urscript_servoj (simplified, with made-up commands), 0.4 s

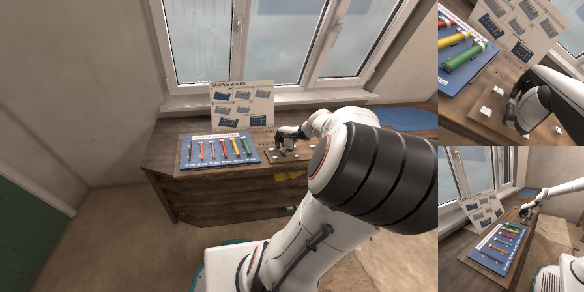R joints 38 3 114 24 45 -73, 543 -247 33, -1 1 -100, 100 0 -1, 6, tips 25 47 154, 25 87 157, 9 61 105, -14 57 94, -31 56 84. Torso joints 284. Base. Head -7 42. Camera 24 145 578, 74 -9 -67, -12 -99 0
servoj([0.6560, 0.0576, 1.9818, 0.4273, 0.7848, -1.2781])
rq_move(244)
set_thumb([0.025, 0.047, 0.154])
set_index([0.025, 0.087, 0.157])
set_middle([0.009, 0.061, 0.105])
set_ring([-0.014, 0.057, 0.094])
set_little([-0.031, 0.056, 0.084])
set_torso([0.284])
set_base([0.000, 0.000, 0.0000])
set_head([-0.1220, 0.7331])

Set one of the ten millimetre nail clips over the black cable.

rq_move(255)
set_thumb([0.025, 0.052, 0.154])
set_index([0.026, 0.080, 0.157])
set_middle([0.009, 0.061, 0.104])
set_ring([-0.014, 0.057, 0.093])
set_little([-0.030, 0.056, 0.084])
set_head([-0.1219, 0.7320])
